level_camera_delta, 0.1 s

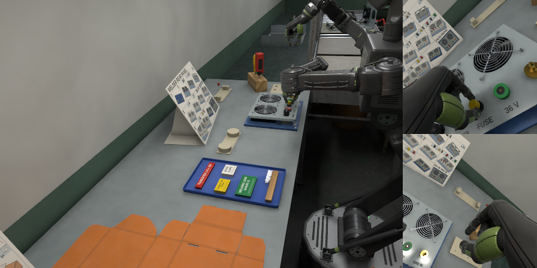R 428 358 1565, 0 100 2, -93 0 36, 4, tips 16 33 124, 16 60 126, 6 43 74, -10 40 66, -21 39 59. L 396 611 1440, -8 100 2, 93 8 -36, 6, tips 16 -31 125, 16 -60 126, 7 -45 66, -10 -42 59, -22 -41 54. Base. Camera 690, -3 47 88, 100 7 0

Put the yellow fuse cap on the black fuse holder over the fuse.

R500500500500500500501t500500500i500501500m500500500r500500499l500500500 L500500500500500500504t500504500i500497500m500500500r500500500l500500500 B500500500
